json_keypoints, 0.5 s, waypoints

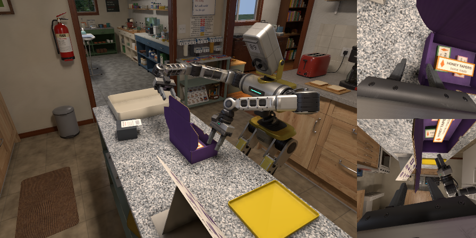R 605 -105 1107, 11 89 -45, -96 -2 -28, 52. L 500 144 938, 42 1 -91, 1 -100 0, 52. Base. Camera 1037 826 1529, -41 -78 -47, -89 46 -1
{"right": {"points": [591.6, -211.5, 1161.1, 639.4, -104.4, 1117.1, 570.4, -105.8, 1097.4]}, "left": {"points": [449.6, 143.6, 1046.7, 500.8, 108.5, 937.8, 500.0, 180.4, 938.1]}, "base": [0.0, 0.0, 0.000]}

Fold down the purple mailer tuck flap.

{"right": {"points": [592.5, -195.2, 1152.8, 641.3, -88.6, 1108.8, 572.3, -89.3, 1089.1]}, "left": {"points": [449.6, 143.3, 1035.6, 500.9, 108.3, 926.9, 500.2, 180.2, 927.1]}, "base": [0.1, 0.0, 0.000]}
